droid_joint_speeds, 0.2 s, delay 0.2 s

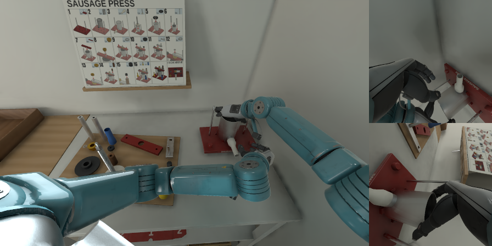R joints 79 -6 -71 39 74 -38 -68, 678 88 133, 64 1 -77, -1 100 0, 96, tips 15 -13 123, 21 106 124, 4 106 125. L joints 45 4 -64 102 -19 -82 -20, 532 -7 138, 75 52 -42, -51 85 13, 33, tips 15 -23 125, 24 -70 125, 6 -71 125. Torso joints 347. Base. Head 27 41. Camera 130 38 551, 67 34 -66, 46 -89 0

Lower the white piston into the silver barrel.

[0.00, 0.01, 0.00, 0.01, -0.01, 0.00, 0.01, 0.00, 0.000, 0.000, 0.000, 0.000, 0.000, 0.000, 0.000, 0.000, 0.000, 0.06, -0.03, -0.04, 0.04, 0.03, -0.14, 0.05, 0.72, -0.002, -0.004, 0.001, 0.000, -0.003, 0.003, 0.000, 0.000, 0.000, 0.001, 0.000, 0.000, 0.00, 0.00, 0.00]
